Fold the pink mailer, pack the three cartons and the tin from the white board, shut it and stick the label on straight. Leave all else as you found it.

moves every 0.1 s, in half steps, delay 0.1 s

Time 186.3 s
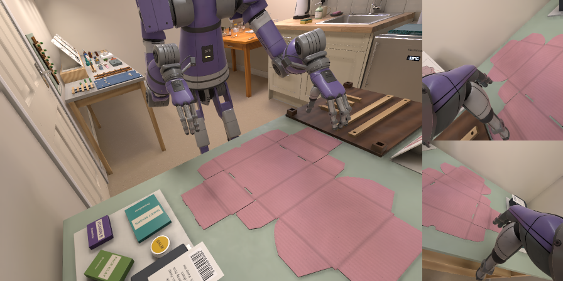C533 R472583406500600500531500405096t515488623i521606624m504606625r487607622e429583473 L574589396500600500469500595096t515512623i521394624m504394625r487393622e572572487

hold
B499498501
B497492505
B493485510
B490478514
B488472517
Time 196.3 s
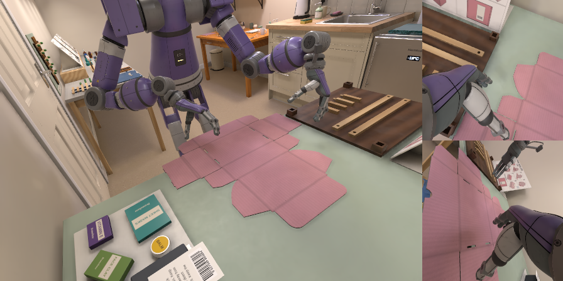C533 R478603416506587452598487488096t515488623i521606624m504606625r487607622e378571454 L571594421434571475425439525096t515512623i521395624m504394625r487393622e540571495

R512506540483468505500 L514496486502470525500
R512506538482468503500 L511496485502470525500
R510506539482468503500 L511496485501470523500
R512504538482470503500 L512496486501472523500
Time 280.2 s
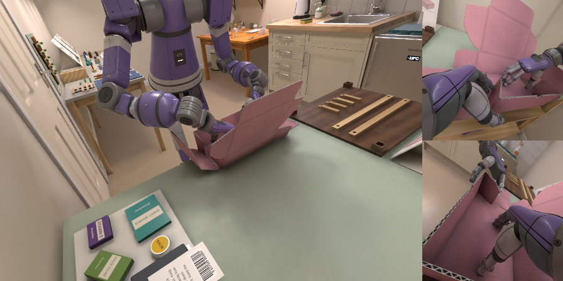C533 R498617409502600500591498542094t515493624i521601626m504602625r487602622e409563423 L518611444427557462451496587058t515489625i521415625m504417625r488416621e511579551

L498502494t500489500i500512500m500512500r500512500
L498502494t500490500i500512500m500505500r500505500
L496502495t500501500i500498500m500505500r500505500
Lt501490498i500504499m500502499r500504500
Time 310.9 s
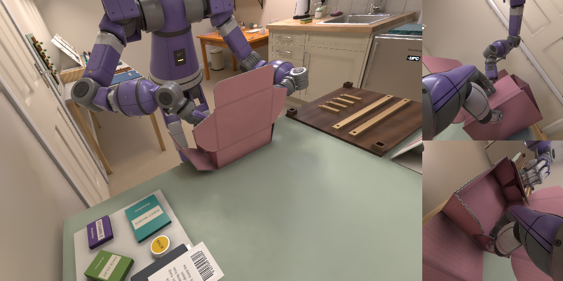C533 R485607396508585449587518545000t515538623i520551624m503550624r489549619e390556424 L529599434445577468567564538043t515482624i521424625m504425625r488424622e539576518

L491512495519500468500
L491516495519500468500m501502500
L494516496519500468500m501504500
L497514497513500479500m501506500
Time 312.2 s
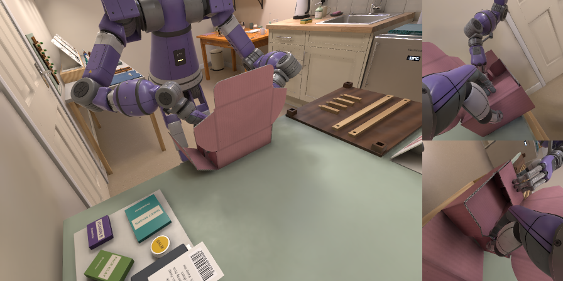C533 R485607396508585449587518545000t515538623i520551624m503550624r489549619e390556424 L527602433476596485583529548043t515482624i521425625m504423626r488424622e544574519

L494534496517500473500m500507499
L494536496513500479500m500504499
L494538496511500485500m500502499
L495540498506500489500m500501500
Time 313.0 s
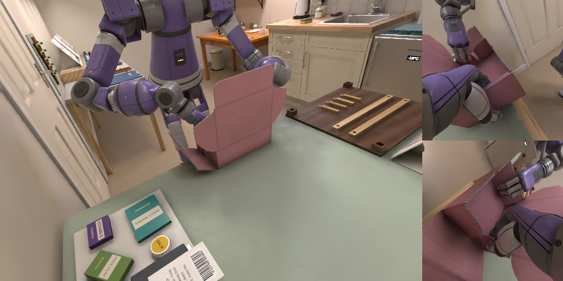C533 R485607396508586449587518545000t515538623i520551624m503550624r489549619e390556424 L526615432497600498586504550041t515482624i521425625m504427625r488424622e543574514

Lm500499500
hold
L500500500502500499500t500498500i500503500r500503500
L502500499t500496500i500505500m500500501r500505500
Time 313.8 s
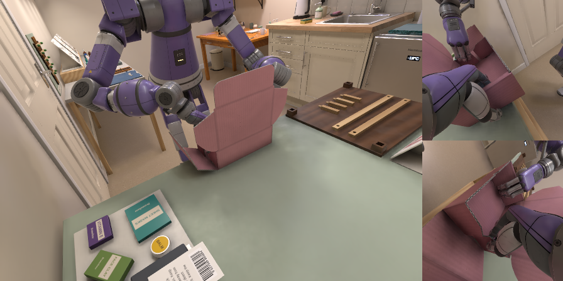C533 R485607396508586449587519545000t515538623i520551624m503550624r489549619e390556424 L527615432498600499586502550037t515478624i521426626m504425626r487428622e543574514

L507500501501500497500t500496500m500500499r500500499
L507498501t500495500
Lt500495500
L504496500t500495500r500501500
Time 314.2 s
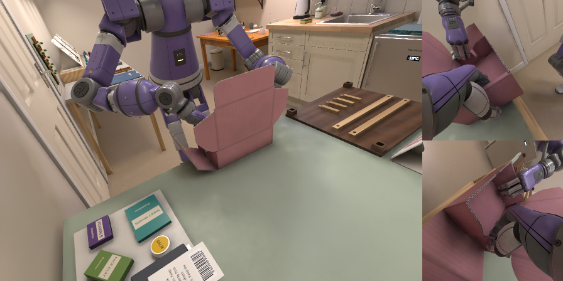C533 R485607396508586449587518545000t515538623i520551624m503550624r489549619e390556424 L528615432500600500586500550034t515473625i521425626m504425625r487426622e544573513

L503496501t500495500
L503496501t500496500
L503498501t500496500r500501500
Rt500525489 L503498501t500495498i500504499m500502499
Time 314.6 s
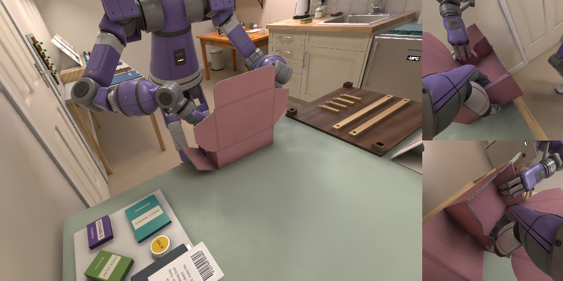C533 R485607396508586449587518545000t515538623i520551624m503550624r489549619e390556424 L529614432500600500586500550029t515468625i521425626m504424625r487426622e545573513

L503496501t501484494i500511498m500506499r501504499
Lt503475489i499517496m500509498r501506499
Lt503474488i499517496m500509498r501506498
Lm501509498r500506499
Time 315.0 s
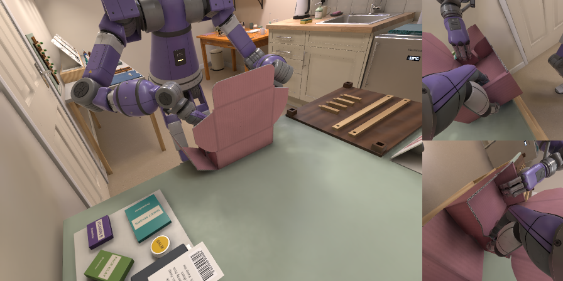C533 R485607396508586449587518545000t515538623i520551624m503550624r489548619e390556424 L529614432500600500586500550022t515464623i521428625m504426625r488427622e545573514

Lt503475489r500506499
hold
Li500514497m500506498r500505499
R500502500
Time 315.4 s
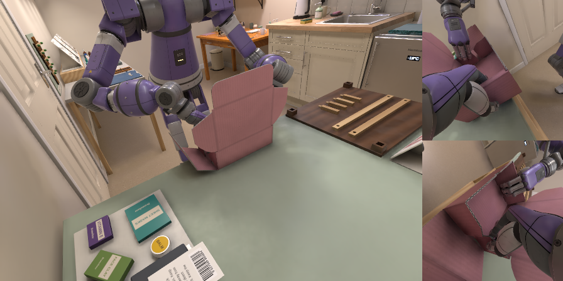C533 R485607396508586449588518545000t515538623i520551624m503549624r489548619e390556424 L529614432500600500586500550015t516461622i521432624m504430624r488430621e545573514

hold
Lt502477490m500506499r500504499
hold
Rm501493496r499501501 Li499513496
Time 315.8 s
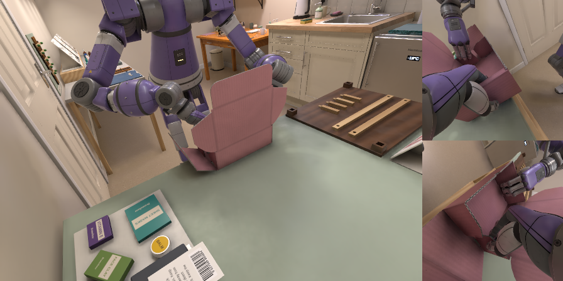C533 R485607396508586449588518545000t515538623i520551624m503549624r489548619e390556424 L529614432500600500586500550012t516459622i521433624m504432624r487432621e545573514

hold
Lt502479490i499513496m500506498r501504499
hold
Rt499525489r500499500 Lt502481491
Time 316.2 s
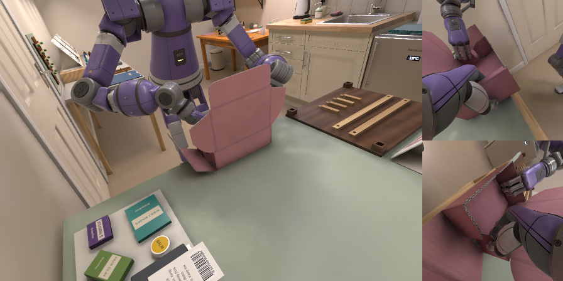C533 R485607396508586449588518545000t515538623i520552624m503549624r488549620e390556424 L529614432500600500586500550004t516455621i521437624m504435623r488435620e545573514

Lr500503500
Li500511497
Lm500505499
Lr500504499
Lt502481491i499512496
Lr500504499
Lt501482492i499511496
Lt501492497i500505499m500502499r500502500
Lt500500499i501500500m500499500r500499500
L500500500t500501500i501499500
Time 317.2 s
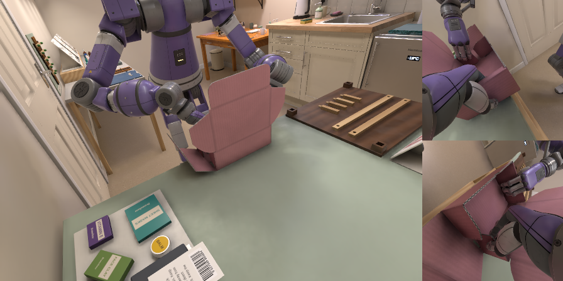C533 R485607396508586449588518545000t515538623i520552624m503549624r488548620e390556424 L529614432500600500587500550005t516456622i521437624m504436624r488436621e545573514

Lt500501500i500498500m500498500r500498500
Lt500501500i500497500m500497500r500497500
Lt500502499i500496500m500496500r500496500
Lt500518501i500489501m500490501r500490500
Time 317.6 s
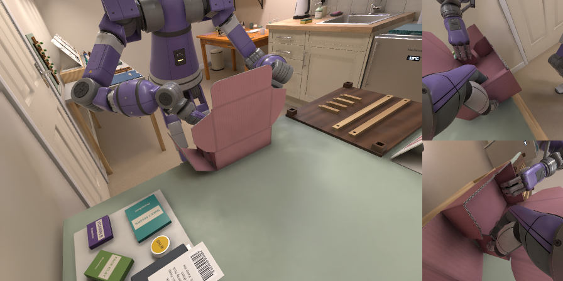C533 R485607396508586449588518545000t514538623i520552624m503549624r488548620e390556424 L529614432500600500586500550010t516459622i521435624m504434624r487433621e545573514

Lt499524502i500486501m500487501r500488501
Li500490501m500491501r500491501
Rt498525489i499483491m502493497r500499500 Li500497500m500497501r500497500
Li500501500m500501500
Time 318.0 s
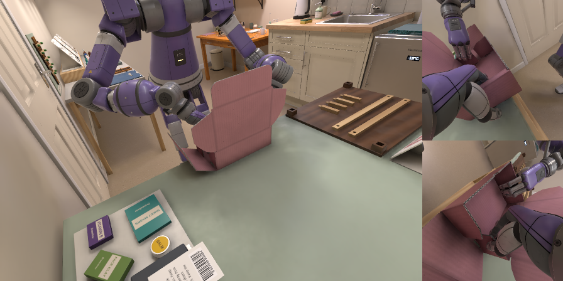C533 R485607396508586449588518545000t514538623i520552624m503549624r488548620e390556424 L529614432500600500586500550044t515480624i521421625m504421625r487421622e545573514

hold
Rm500496498r501499500 L500502500
hold
L500502500
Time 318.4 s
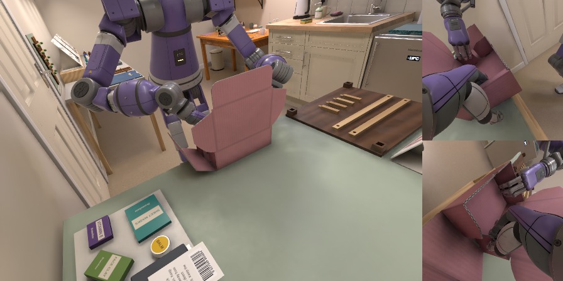C533 R485607396508585449588518545000t514538624i522551624m505549625r488547620e390556424 L529614432500600500586500550047t515484624i521422625m504422625r487422621e545573514

hold
L500496500
L499488498
L500470494
Rt499525488i498483491m500495497r500498499 L499452492500502500500
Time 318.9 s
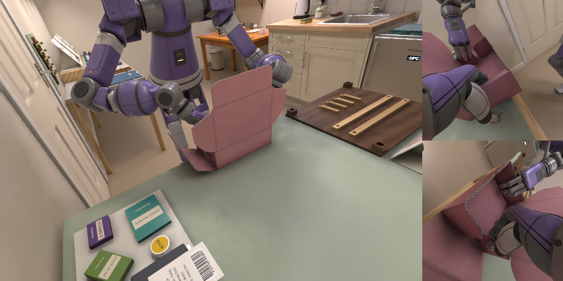C533 R485607396508585449588518545000t514538624i522551624m505549625r489547620e390556424 L529613432500600500586500550047t515484624i521422625m504422625r487422621e545573514

L498442490
L498438490500502500500
L502448499498502505500
L512458508494502511500
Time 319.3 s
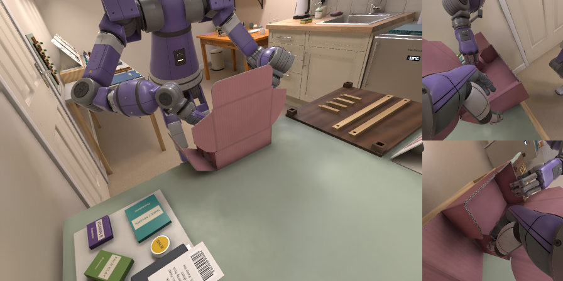C533 R485607396508586449588518545000t514538623i520552624m504550624r488547620e390556424 L529602430500600500587500549047t515484624i521422625m504422625r487422621e548570510

L523478523489502522500
L532494535485502528500
L527508530489500522500
L515516515494500511500
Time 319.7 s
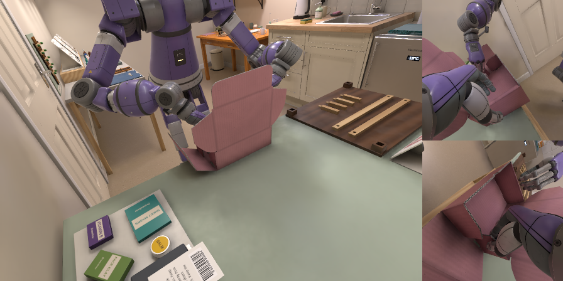C533 R485607396508586449587518545000t514538623i520552624m504550624r488547620e390556424 L532596434486599493587515547047t515484624i521422625m504422625r487422621e550570516

L502522504
L498522501
L500520500
L502520499m500500501
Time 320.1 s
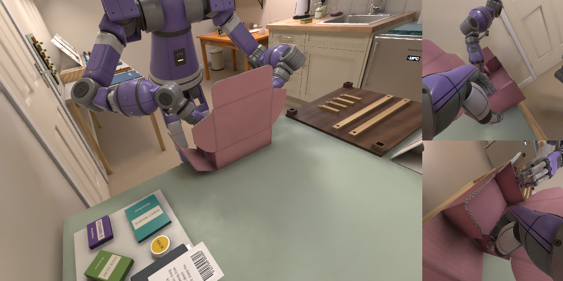C533 R485607396508586449588518545000t514538623i520552624m504550624r488547620e390556424 L534599436481598489586522547047t515484624i521422625m504422625r487422621e549570519

L500520500
Li499501500
L501510502m500501502
L501502502
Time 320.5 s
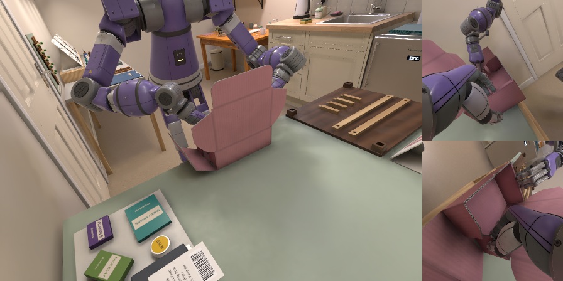C533 R485607396508586449588518545000t514538623i520552624m504550624r488547620e390556424 L534600436480597488586523546047t515484624i521422625m504422624r487422621e548571519

L501484502m500501502
Rt500524489r500497498 L500466500i500501500
L500464500
L500482500m500500499
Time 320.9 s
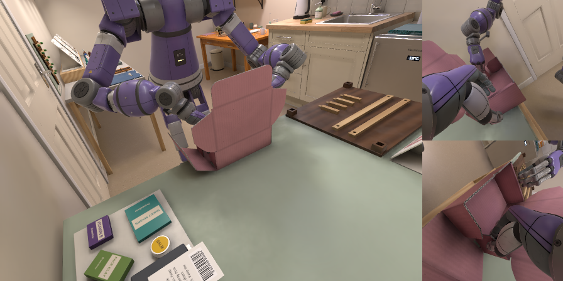C533 R485607396508586449588518545000t514538623i520552624m504550624r488547620e390557424 L534597436481598490586522547046t515484624i521423625m504422626r487422621e549570519

hold
hold
Rt499521491i500484492m501495498r501498499 L492500492503496497500e492506492
Rt499510496i500493497m500498499r500499500 L485500485504494494500
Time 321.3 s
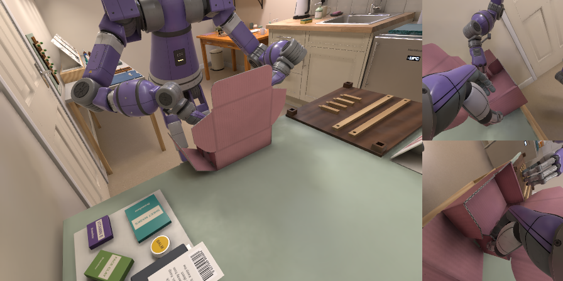C533 R485607396508586449587519545000t514538623i520552624m504550624r488546620e390556424 L534594436482598490586521547046t515484624i521423625m504422625r487422621e550569518

Rt500499500i500501500m499500500r500501500 L480498482505494491500
Rm500501500 L480498482505494491500
Rt500499500i500502500m500502500r500502500 L481498484506494493500
Rt500499500i500502500m500503500r500503500 L481498484506494493500
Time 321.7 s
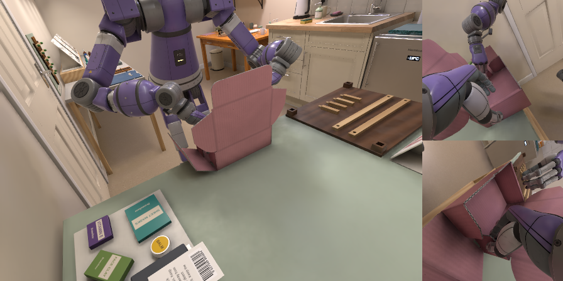C533 R485607396508586449587519545001t515536624i520553625m504550625r488547620e390557424 L530594433487599493585515551046t515484624i521423625m504422625r487422621e549570515

Rt500497500i500504500m500504500r500504500 L480500482505494491500
Rt500490500i500510500m500512500r500513501 L480500482503492492500
R498494501t500485501i501515501m500514500r500517501 L480498482503492492500
R497484503t500485501i501517501m500517501r500521501 L481498484505494491500
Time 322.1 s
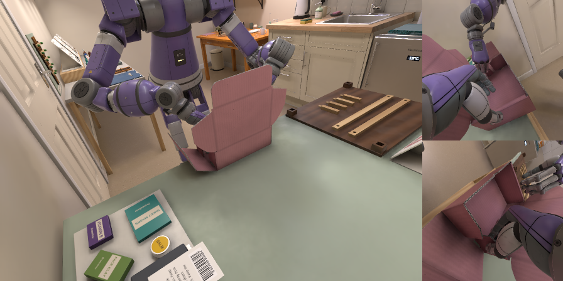C533 R485607396508586449587519545010t514532624i520558624m504556625r488553620e390557424 L526594429493600496583508556046t515484624i521423625m504422625r487422621e548571511

R496468506t500491501m500513501 L480500482506494493500
R494454507504500500500r500509501 L475504482504494494500
R492450501516500502500 L464520476502496495500
R488450496530502505500r500502500 L454540473
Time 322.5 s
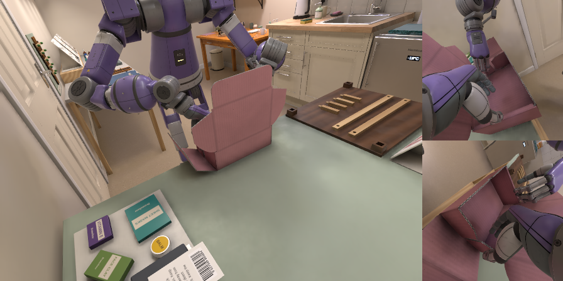C533 R484601397508586450587518545041t514518625i521575625m504574626r488574621e389554422 L522594426499600499580501560046t515484624i521423625m504422625r487422621e546571507

R486452493537502506500 L466562481
R485452491539502506500 L484574492
R486452493539500506500 L495578498
R484454493539500506500 L499570498
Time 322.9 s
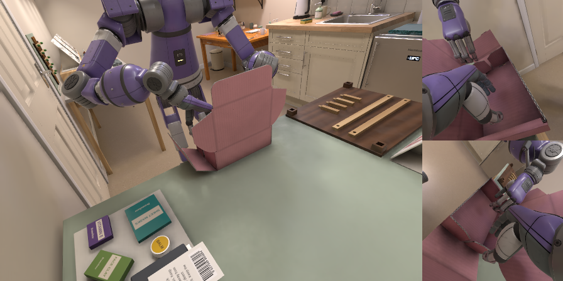C533 R481591397504596471587510547042t514518625i521575625m504575626r487576621e390548417 L516606422500600500580500560046t515484624i521423625m504422625r487422621e541574505

R476456490536502504500 L500558500500500500500
R464464487531502502500 L500538500
R436474481524502496500 L498520501
R411486474517504489500e429478521 L499512503i500499500
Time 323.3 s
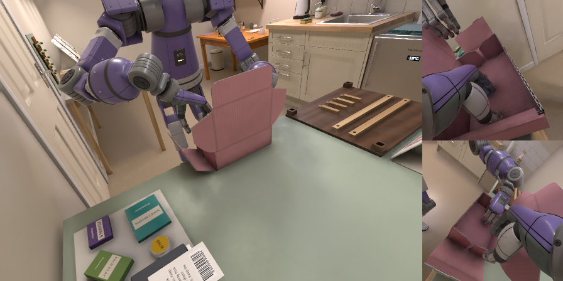C533 R476582396502600496588500548042t514518625i521575625m504575626r487576621e391544414 L516617422500600500580500560047t515484624i521423625m504422625r487422621e538575506

R395496470511504485500
R392500464509504481500
R399512455515500472500
R410526449520496466500
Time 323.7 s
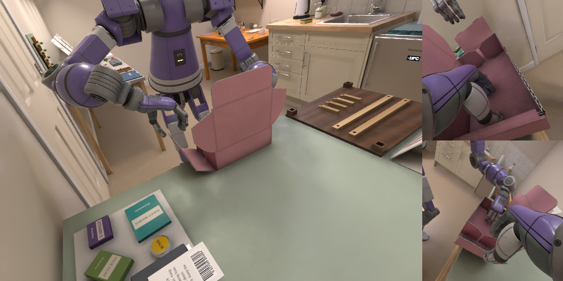C533 R456580390513599506588486546042t514518625i521575625m504575626r487576621e375540420 L515617421500600500580500560047t515485624i521423625m504423625r487422621e538576506

R439550462519496466500 Li501498501
R471574482516496470500 Lt500499501
R504592505514498477500 Lm501499501
R521594515512498482500
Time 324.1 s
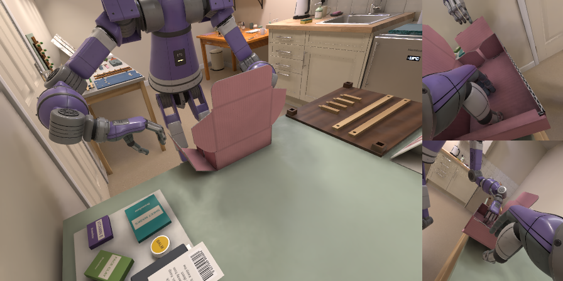C533 R443589383536591519580459544042t514518625i521575625m504575626r487576621e375545424 L515617421500600500580500560047t515485624i521424625m504423625r487422621e538576506

R519564514507500491500 Li501497500
R509524505501500497500 Lm499500500
hold
Li500498500
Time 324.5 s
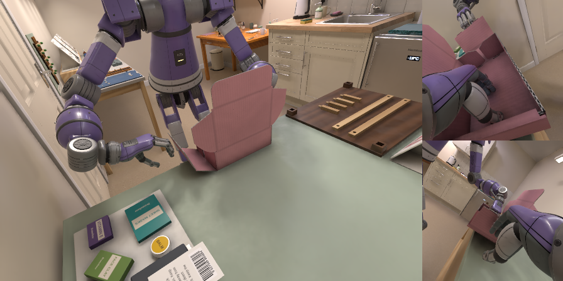C533 R446602386544586524576450542042t514518625i521575625m504575626r487576621e382553425 L516617421500600500580500560047t515484625i522422626m504422626r487422621e538576506

Lt500499500
hold
R501500497 Li499499500
R500500496
Lm501500500
Lt500499500
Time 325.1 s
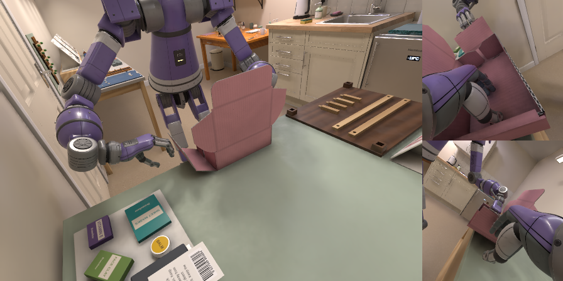C533 R447602386544587524576450542042t514518625i521575625m504575626r487576621e382553424 L515617422500600500580500560048t515484625i521421625m503422625r487422621e538576506

Lt500499499i499500500
hold
R510496504
R527490513e496496500 Lt501498500i500501500
R540486518503498497500e498500501
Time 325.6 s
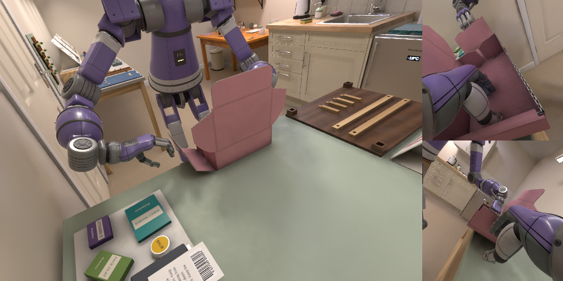C533 R447602386544587524576450542042t514518625i521575625m504575626r487576621e382553425 L515617422500600500580500560048t515485624i521422625m504423625r487422621e538576506

R543486521506498489500 Lt501497500
R541488522508500484500 Lm499500500
R541486522509500481500
R541488520511500480500 Lm499499500
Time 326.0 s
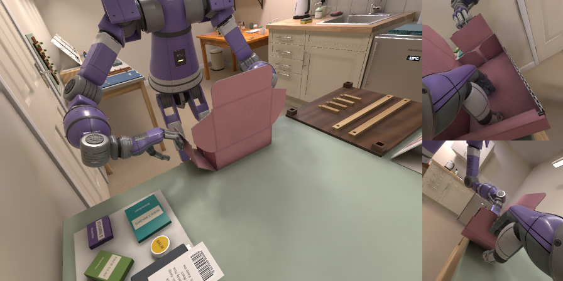C533 R456599390549583527572444541042t514518625i521575625m504575626r487576621e383555425 L515617421500600500580500560048t515485624i521422625m504423625r487422621e538576506

R541490522511500480500 Lt501497501
R541498520510500483500m500501500 Lt501496501
R541510522509500485500
R541518522509500485500 Li500502500
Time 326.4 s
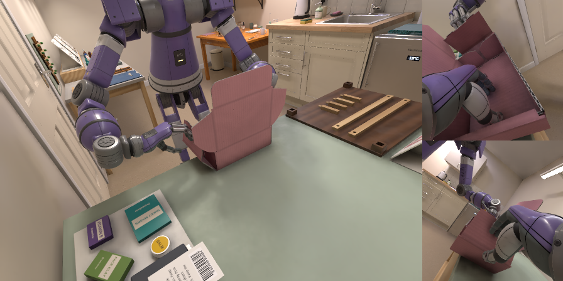C533 R465596395560573533563432536041t514518625i521574625m504575626r487576621e387559427 L515617422500600500580500560048t515484624i521421625m503422625r487422621e538576506

R543518521507500486500
R541512520
R535502518499502503500e503502503
R528498515493500514500 Li500503500
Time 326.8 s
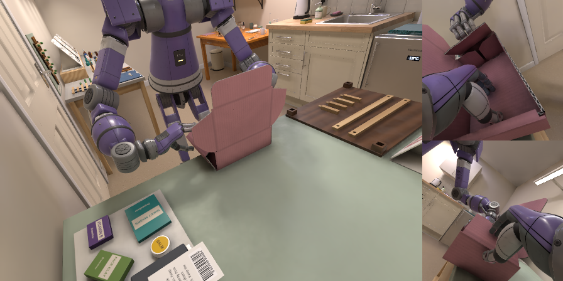C533 R473599400566566537557424532042t514518625i521575625m504575625r487576621e393564429 L515617422500600500580500560048t515484625i521421625m503422625r487422621e538576506

R519502509485500526500
R516508507481500534500t501501499
R513510505480500536500m500499500
R510510504481500534500
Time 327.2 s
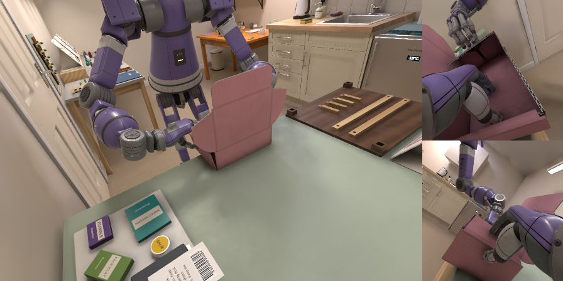C533 R478600402554578530568438539042t515518625i521575625m504576625r487576621e390561428 L515617421501600500580500560048t515484625i521422625m503422625r487422621e538575506

R509512505481500534500
R510512504480500534500 Lt501497499
R510516504481500534500
R510522504482500535500 Lt501496499
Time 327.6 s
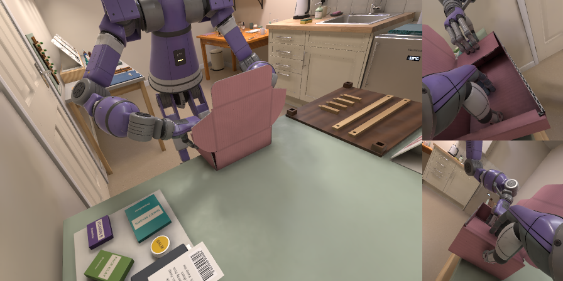C533 R479602403533593518580462546041t515519624i521575625m504575625r487576621e389557424 L515617421501600500580500560048t515484625i521422625m503422625r487422621e538575506

R509530505482500535500
R509534505485500528500
R508540503489500522500m500498500e519498488 Lt501496500
R505542502493500514500 Lm501501500
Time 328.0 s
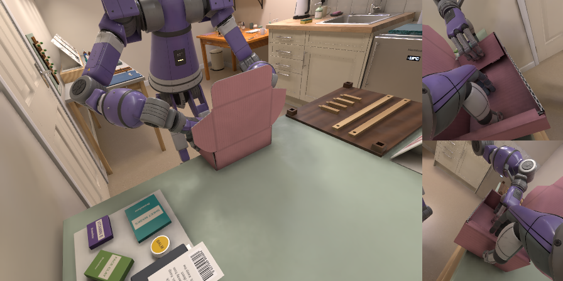C533 R480607404511599506586487549041t515519624i521575625m504576625r487576621e392554421 L515617421500600500580500560048t515485624i521422625m503422625r487422621e538575506

R505542502493500509500i501500500
R505534502496500506500 Lt501495500
hold
Ri500499500
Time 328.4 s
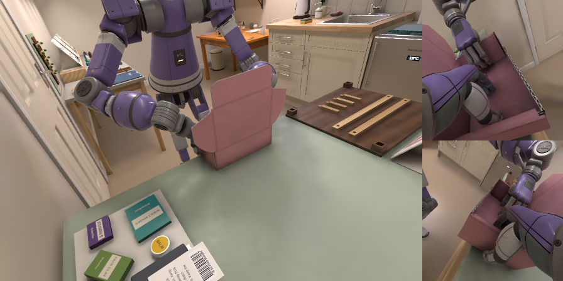C533 R481615404503600502587496549041t515519624i521576625m504575625r487576621e395556420 L515617421500600500580500560047t515485624i521422625m504423625r487422621e538576506

Li500503500
hold
R499502498t500504500m500500501r500495500
R498502496499500503500m501500500 Lt501495500
R497500493m500500499r500495500
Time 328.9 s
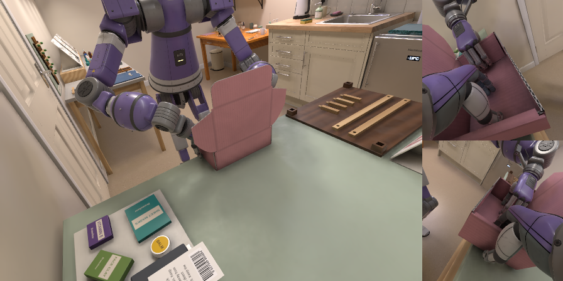C533 R481616404503600502587497549040t515521624i522575626m504575626r487573621e395556420 L515617421500600500580500560047t515484624i521422625m504423625r487422621e538576506

R497500493499500503500t500503501m500500499r500501500 Lt501495500
R496500491499500503500t500503500r500501500 Lt501495500
R497500493497500503500t500503500 Lt501495500i500504500
R499498492t500504500i499500500m500500501 Lt501495500
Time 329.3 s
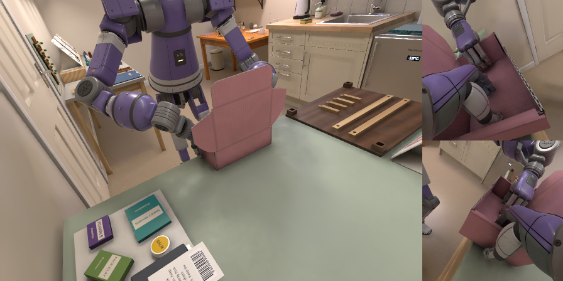C533 R480615403501600501587499549036t515524624i522576626m504576625r487574622e396555420 L515617421500600500580500560047t515484624i521422625m504423625r487422621e538576506

R498498494 Lt501495500
R498498494t499503500
R498498496t499504500i500499500
R498496496
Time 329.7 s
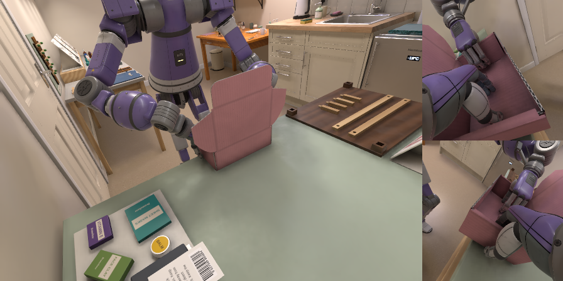C533 R480615402500600500587500549033t515528624i521576626m504577626r487575622e396555420 L515617421500600500580500560047t515484624i521422626m504423625r487422621e538576506

Rt500503500
R497498499t500503500
R497498499t500503500
R497498499t500503500
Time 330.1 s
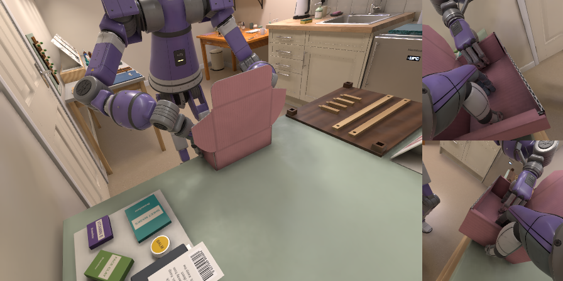C533 R479614402500600500587500549030t515532624i521577626m504577626r487575622e395555419 L515617421500600500580500560047t515484624i521422626m504423625r487422621e538576506

Rt500504500
R499500498t500502500
Rt501509497i500492499m500495499r500498499 Lt501494501
Rt502520491i500486497m500492497r500496499
Rt504528487i500481496m500489497r500495499 Li499503500
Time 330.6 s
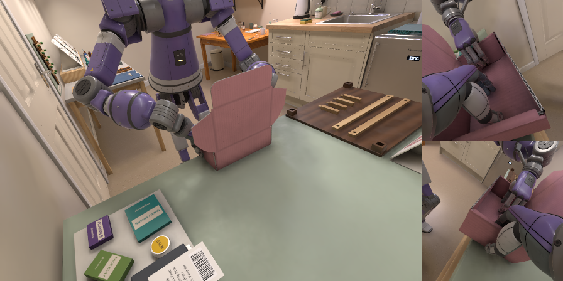C533 R479614402500600500587500549026t515535625i521576626m504576626r487574622e395554419 L515617421500600500580500560047t515484625i521423626m504423625r487422621e538576506

Lt500495500i499500500
Rt503526488 Lt500496499i500497500
Ri499485496r500496500
Rt503527488i499486496 Li501496500
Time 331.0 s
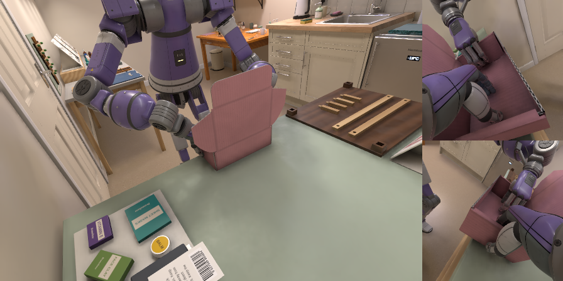C533 R479614401500600500587500549019t515537623i521571625m504571625r487571621e395554419 L516617422501600500580499560044t515483625i520426625m504423625r487422621e538576506

Rr500497500
Rr500496499 Lt500496499i501495500
Lm499499500
Lt500496499i500495500
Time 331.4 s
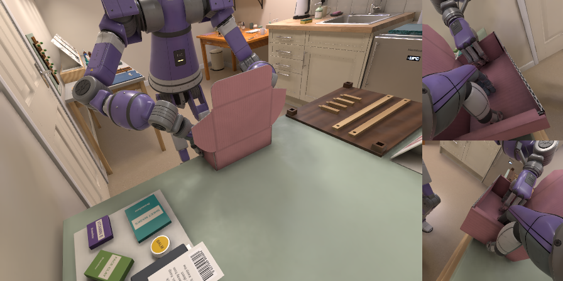C533 R478614401500600500587500549014t515540623i521568624m504569624r487569621e395554419 L516617422501600500580499560045t515484625i521424625m504423625r487422621e538576506

Lt500496500
Li500496501m500499501
Li500496501
Rr501497500
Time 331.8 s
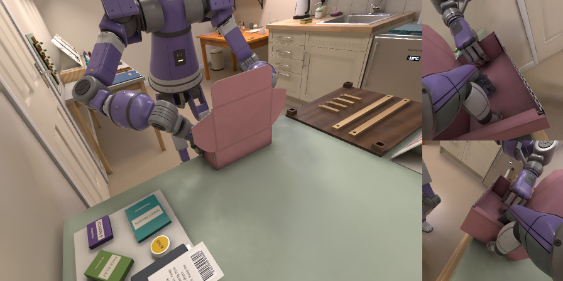C533 R478614401500600500587500549012t515540623i521567624m504568624r487567621e395554419 L516617422500600500580500560047t515484624i521422625m504423625r487422621e538576506

Li500497501
Lt500497500
Rr500497499
hold
